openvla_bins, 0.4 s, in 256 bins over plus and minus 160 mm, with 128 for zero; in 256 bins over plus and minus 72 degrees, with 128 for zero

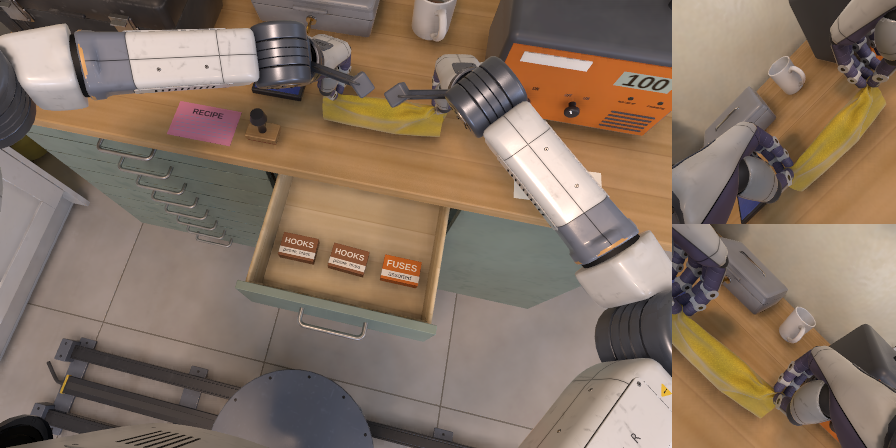R 174 -197 738, 4 27 96, 4 -96 27, 0, tips 16 43 123, 21 57 125, 4 57 125, -12 52 121, -28 54 109. L -4 -223 750, 4 34 94, -41 86 -29, 0, tips 15 -44 122, 20 -58 125, 4 -57 124, -12 -54 122, -28 -56 109. Base. Camera 890, -4 -34 -94

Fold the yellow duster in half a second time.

127 137 133 133 128 128 0 128 128 128 128 128 128 128 128 128 128 128 128 128 128 128 132 117 143 131 130 127 0 128 128 128 128 128 128 128 128 128 128 128 128 128 128 128 128 128 128
